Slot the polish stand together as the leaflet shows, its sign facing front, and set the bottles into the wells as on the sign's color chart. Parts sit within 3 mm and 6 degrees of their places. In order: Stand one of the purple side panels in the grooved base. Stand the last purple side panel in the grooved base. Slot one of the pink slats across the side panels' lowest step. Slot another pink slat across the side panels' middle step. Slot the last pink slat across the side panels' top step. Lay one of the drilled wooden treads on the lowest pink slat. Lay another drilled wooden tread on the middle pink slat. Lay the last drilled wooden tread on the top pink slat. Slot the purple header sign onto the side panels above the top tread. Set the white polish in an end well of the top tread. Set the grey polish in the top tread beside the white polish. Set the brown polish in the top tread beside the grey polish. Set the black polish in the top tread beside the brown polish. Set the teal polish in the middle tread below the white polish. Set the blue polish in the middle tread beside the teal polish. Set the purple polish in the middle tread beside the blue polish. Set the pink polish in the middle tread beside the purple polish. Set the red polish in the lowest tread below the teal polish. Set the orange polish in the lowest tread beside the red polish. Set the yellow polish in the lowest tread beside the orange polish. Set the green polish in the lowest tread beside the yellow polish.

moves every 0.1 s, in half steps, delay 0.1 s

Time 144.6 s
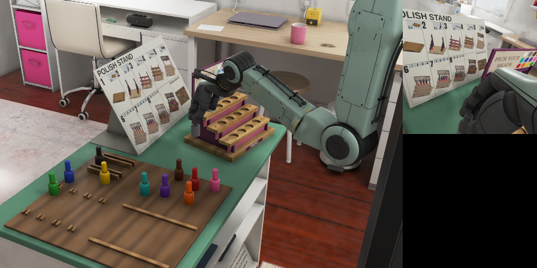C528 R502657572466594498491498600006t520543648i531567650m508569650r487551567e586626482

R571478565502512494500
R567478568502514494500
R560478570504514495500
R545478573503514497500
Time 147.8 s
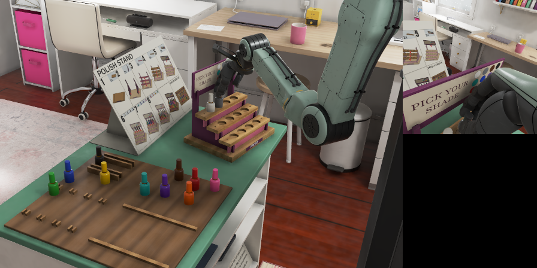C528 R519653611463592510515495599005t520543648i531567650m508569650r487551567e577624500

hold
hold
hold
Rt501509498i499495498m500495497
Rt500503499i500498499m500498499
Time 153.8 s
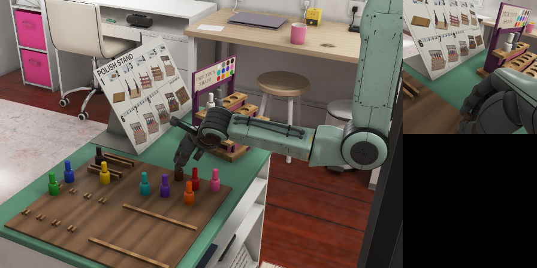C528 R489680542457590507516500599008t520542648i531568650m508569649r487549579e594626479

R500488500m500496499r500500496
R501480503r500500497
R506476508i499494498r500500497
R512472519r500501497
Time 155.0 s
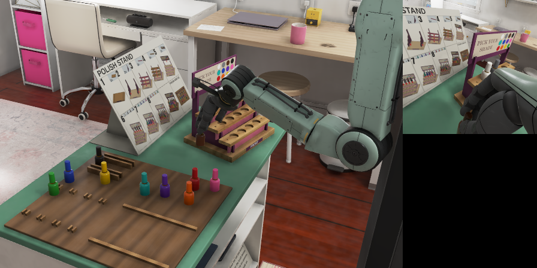C528 R505661566461592507515499599006t519543648i530568650m507569650r487551568e592626477

R552466575502502494500
R552466575502502494500
R554468576502502494500
R554470576502502494500
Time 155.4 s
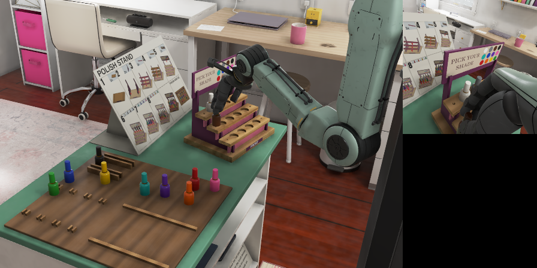C528 R517653584465593507515498599006t519543648i530568650m507569650r487551568e587626481

R552472577503500492500
R545476577
R532482579501502496500
R516488575503502497500
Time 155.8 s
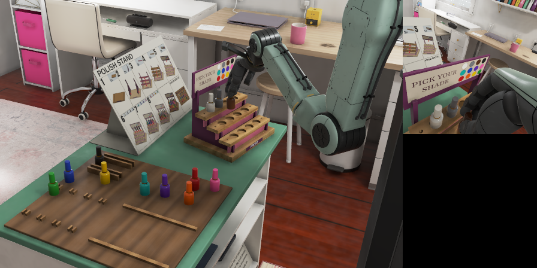C528 R528647601468594508515497599006t519543648i530568650m507569650r487551568e581626491

R499494570
R489502557502500501500
R483510543
R486514529
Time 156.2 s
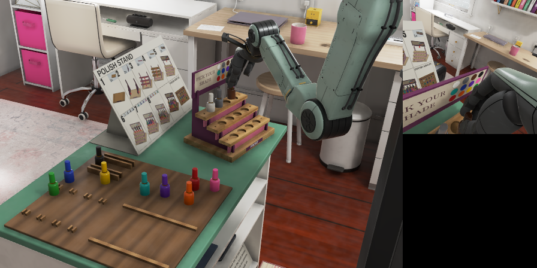C528 R528646617469595509515496599006t519543648i530568650m507569650r487551568e576623506

R490518518504502501500
R493514508
R497508501
R498504499
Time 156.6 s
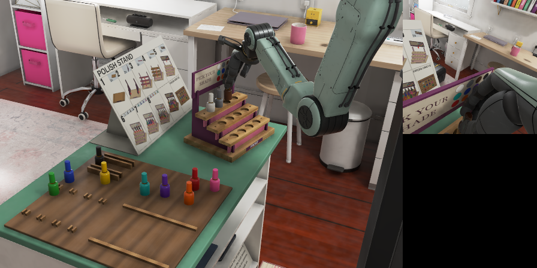C528 R526649619468594510516495599006t519543648i530568650m507569650r487551568e576622507

hold
hold
R500502500501498504500
R500504500500500506500
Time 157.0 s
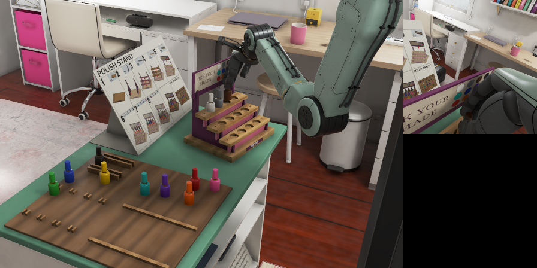C528 R526649619467594510515495599006t519543648i530568650m507569650r487551568e576623506

R503504499502500507500
R503506499502500507500
R502508501502500507500
R500510500501500504500
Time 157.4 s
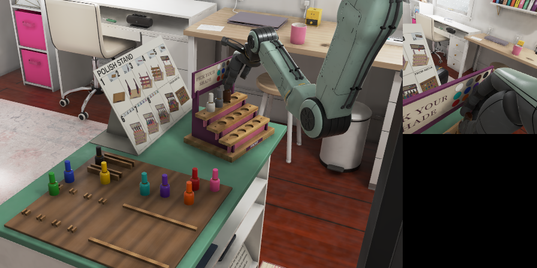C528 R526650619463592511516495599006t519543648i530568650m507569650r487551568e577623505

R501512498
R500512500
R500512500
R500512500
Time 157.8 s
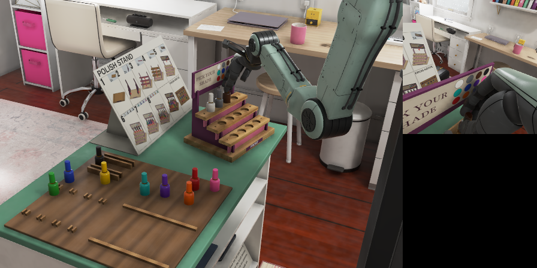C528 R526652619462592511516495599006t519543648i530568650m507569650r487551568e577623504

R500512500
R500510500
hold
hold
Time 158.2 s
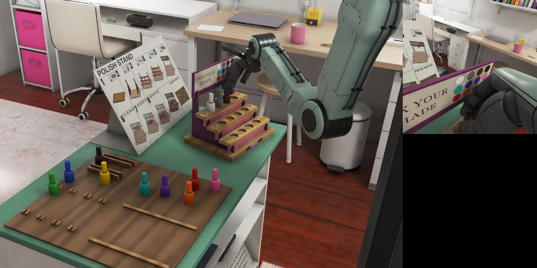C528 R526654619461592511516495599006t519543648i530568650m507569650r487551568e578623504

R500504500
hold
hold
R500506500
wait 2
Rt501505499i499496499m500497499
Rt500501500i500500501m500499500
Rt500499500i500501500m500501500
hold
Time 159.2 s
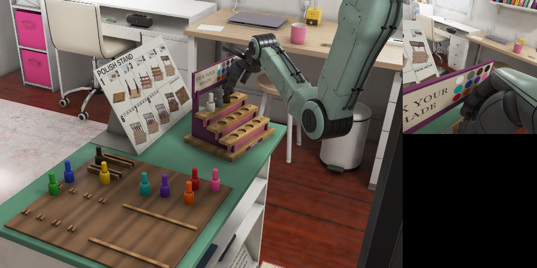C528 R526654619461592511516495599007t519542649i530569651m507569650r487551568e578623504

Rt500499500i500501499m500502500
Rt500499500i500502500m500502500
Rt500497500i500503500m500504500
Rm500503500
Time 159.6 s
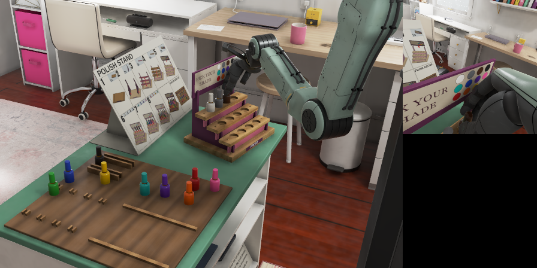C528 R526654619462592511516495599011t519540649i530571651m507571650r487551568e578623504

Rt500499500i500502500m500501500r500499502
Rr500499506
R498494499t500498500i500503499m501503500r500497508
R498478499t500497500i500504499r500498508
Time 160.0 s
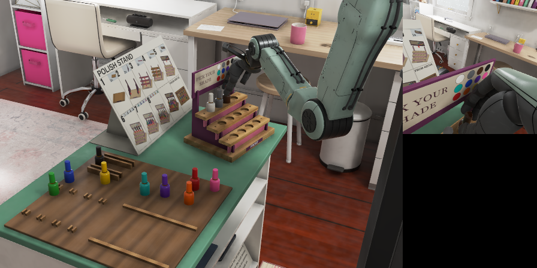C528 R526654619462592511516495599015t519539649i530573651m507573650r487550570e578623504

R498468499r500499506
R499466497
R495472490m500501500r500500502
R489480477502498501500
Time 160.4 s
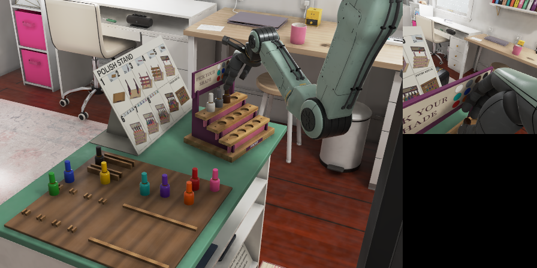C528 R526648619462592511516495599021t519536649i530577650m508576650r487549579e577623505

R482488460504496499500
R472492446505494498500
R462496432505494498500
R453502422507492498500
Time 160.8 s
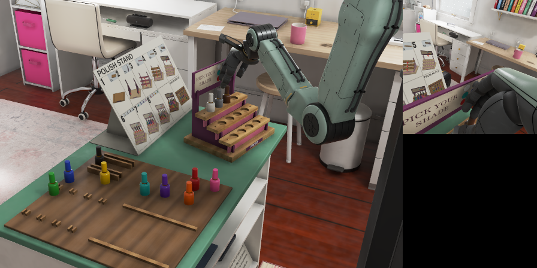C528 R521644611462592513513492599022t519536649i531577650m508577650r487548579e578624499

R444508417509490499500
R435512418507488498500
R429516424507488498500
R424520431507488498500
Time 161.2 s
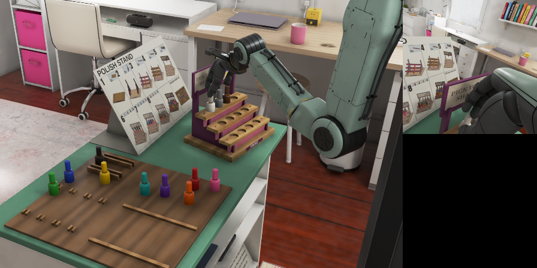C528 R507645591463591517505484599022t519536649i531577650m508577650r487548579e582626486

R420526438505488498500
R415528445504486499500
R410528450504486499500
R409528456504486499500
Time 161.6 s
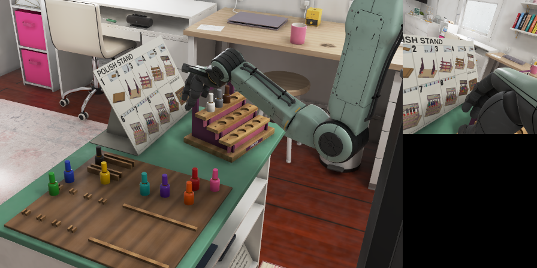C528 R489650577463591518496479598022t519536649i530577650m508577650r487548579e580626486

R407530463504486499500
R406530467504484499500
R404530471504484499500
R404530473504486499500
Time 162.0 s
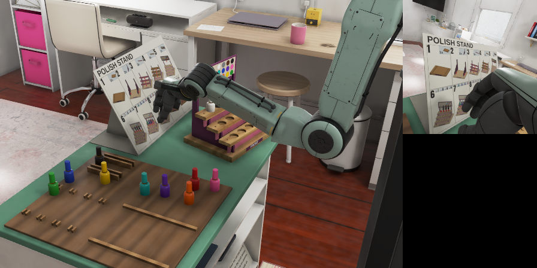C528 R470655570463591518486476596022t519536649i530577650m508577650r487548579e574625489

R404528473504486499500
R404528473504486499500
R407528474504486501500
R413528476504486501500
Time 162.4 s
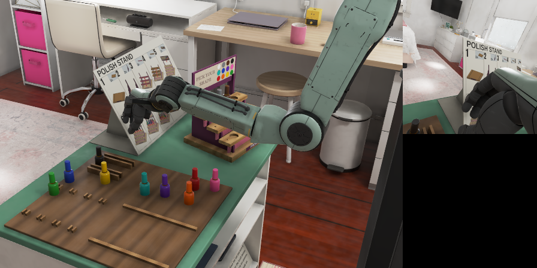C528 R446663563462591517475472592022t519536649i530577650m508577650r487548579e557621493

R426526483504488499500
R439524485502492501500
R457524489502494501500
R472524495502496501500
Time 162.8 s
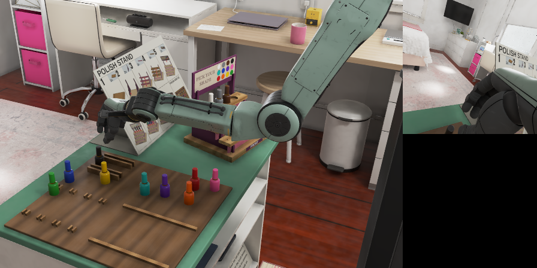C528 R431667559461591517468470590022t519536649i530577650m508577650r487548579e548618495

R486518497
hold
R500504500
hold
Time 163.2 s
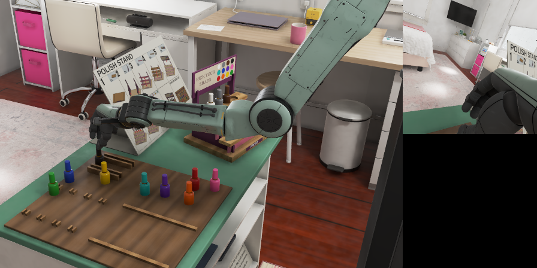C528 R427671558461590517466469589022t519536649i530577650m508577650r487548579e544616496

hold
R499514502
R500528500
R500534500500498500500
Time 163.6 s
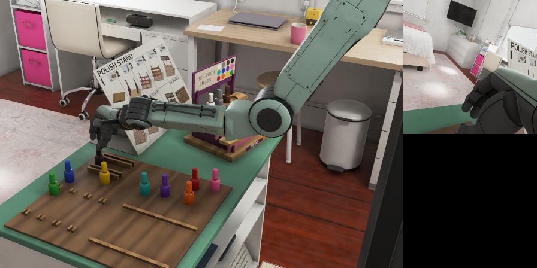C528 R427674558461590517466469589022t519536649i530577650m508577650r487548579e544616496

R500534500
R500528500
R500520500
R500512500
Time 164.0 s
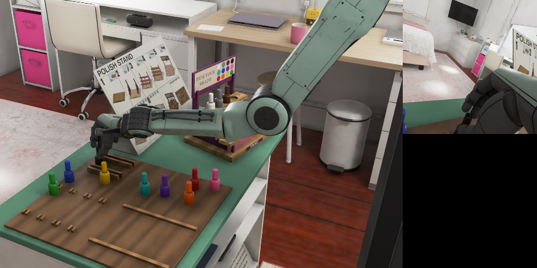C528 R427679558460590516465469589022t519536649i530577650m508577650r487548579e542615497

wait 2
Rt500502500m500498500
Rt500505500i500496500m500495500
hold
R501502498t500505500i500496500m500495500
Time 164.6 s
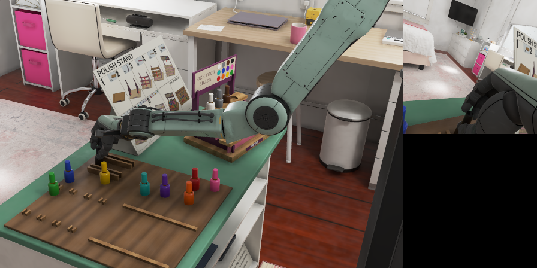C528 R427680558461590516465469589015t519540649i531574650m508573650r487548579e542615497

Rt500504500i500496500m500495500
Rt500504500i500496500m500495500
R499502502t500499500i500496500m500499500
R498504499t501504499i500499500m500498499
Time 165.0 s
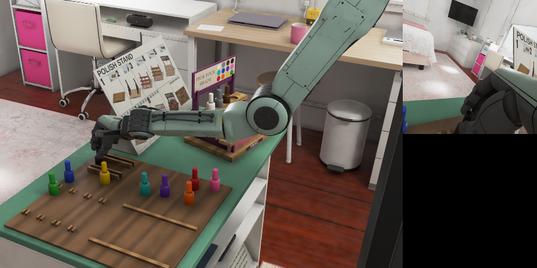C528 R428680558460590516465469589010t519541649i531571650m508569650r487548579e542615497

Rt501509497i499498499m499497498r500500498
Rt501513496i499497498m499495497r500500496
R500500500
R500492500i499495499m500494498r500500496
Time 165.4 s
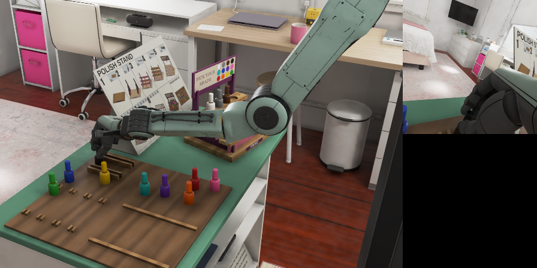C528 R427680557461590516465469589007t520543648i530571649m508569649r487548577e542615497

R501480503r500500497
R504466506r500500497
R511456512500502500500t500511497r500501497
R524448523500504500500r500501497
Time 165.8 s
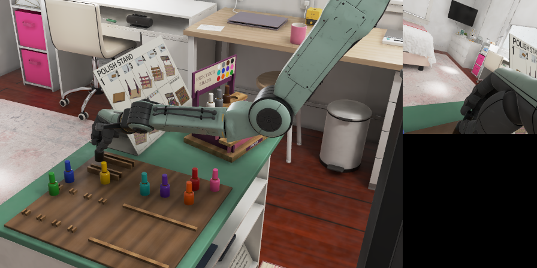C528 R428674558461590516466469589007t520543648i530570650m508569650r487549573e544616496

R537442534500506500500t500512496i500496498r500501497
R547440546500508500500r500501497
R556440553501510503500
R557440556501510503500
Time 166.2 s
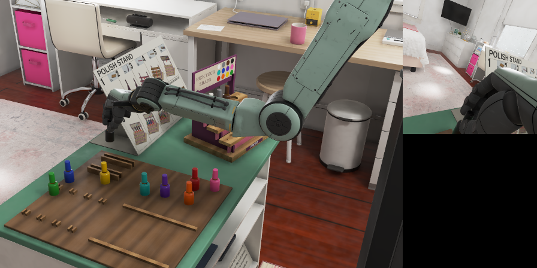C528 R437660567461590518471469590006t520544648i531570649m508569650r487550569e550618496

R558442558500510500500r499502499
R557440560500510500500
R558442558500510500500
R559440556501510498500
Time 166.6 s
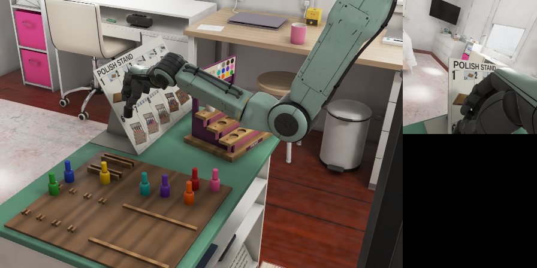C528 R451646580461590521478469592006t520544648i531570649m508569650r486552567e556620498

R561438557503510499500
R561440555502512501500
R564442552500512500500
R568442549500510500500
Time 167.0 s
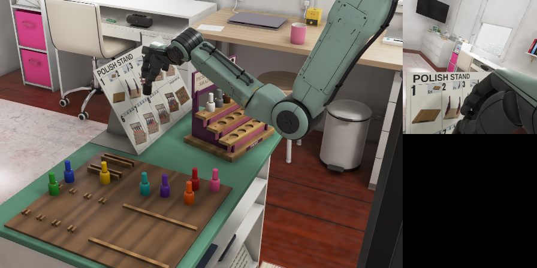C528 R465632592463590525485468594006t520544648i531570649m508569650r486552567e559620501

R573446545501510498500
R580450538499510497500
R584454533498510499500
R589462531500512500500
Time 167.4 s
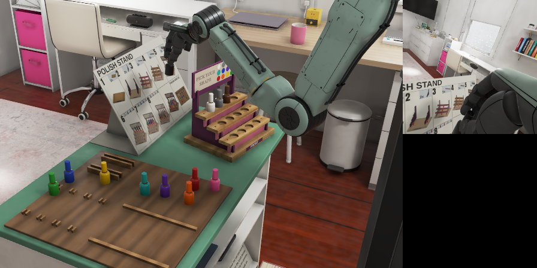C528 R482620602465590527492469595006t520544648i531570649m508569650r486552567e562620505

R589468529501512498500
R592476528499510497500
R596484527497510497500
R598496530497512497500
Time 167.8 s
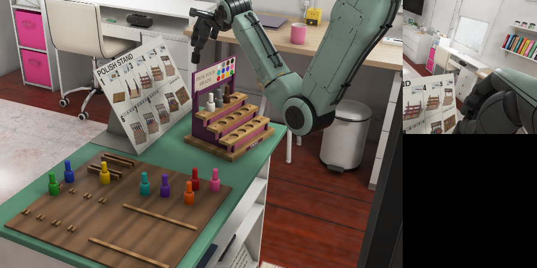C528 R503613608468590529499470595006t520544648i531570649m508569650r486552567e567621506

R594510535495514496500
R584534540494514494500
R573552545492514493500
R556570545489512494500
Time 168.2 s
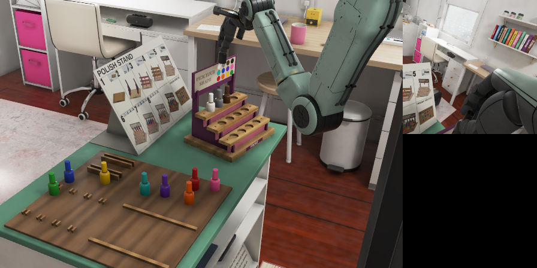C528 R525619618474593527509475596006t520544648i531570649m508569650r486552567e573622508

R540582544489510494500
R525588538491508495500
R515584531493506495500
R508574520497504497500
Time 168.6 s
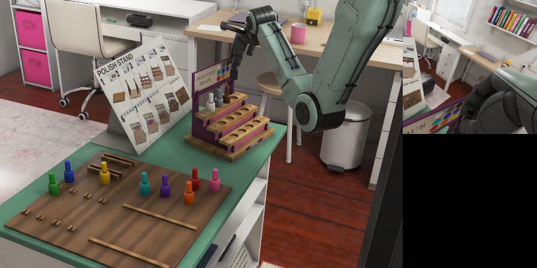C528 R532635625479595521514482597006t520544648i531570649m508569650r486552567e574621510

R502564511499504497500t499511497m500494497
R501550504
R499534502
R500518500500500500500
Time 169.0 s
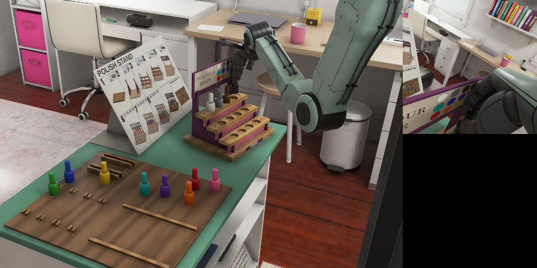C528 R533648628480596520515483597006t519544649i531570649m508569650r486552567e575622509

hold
R498502499
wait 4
R500500500
hold
hold
hold
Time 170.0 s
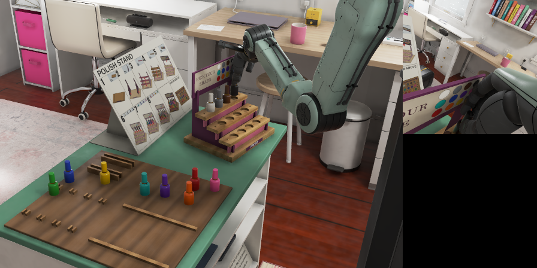C528 R532649628480596520515483597006t519544649i531570649m508569650r486552567e575622509

R501504498504500501500
R501508498505500504500
R503512499505500504500
R503514499504500501500
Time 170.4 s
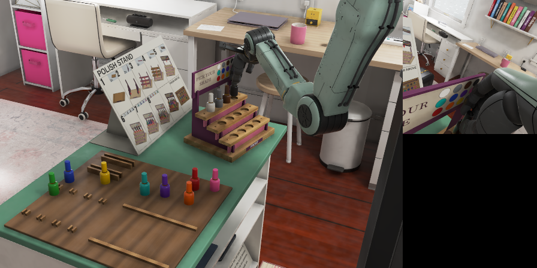C528 R533650628478595522516481597006t519544649i531570649m508569650r486552567e576622507

R503514499
R500512500
R500512500
R500512500
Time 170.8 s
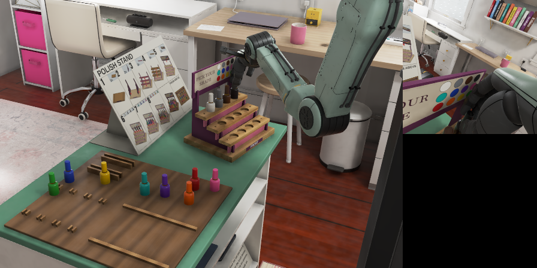C528 R533652628478595523516480597006t519544649i531570649m508569650r486552567e576623506

R500512500
R500510500
hold
R500504500
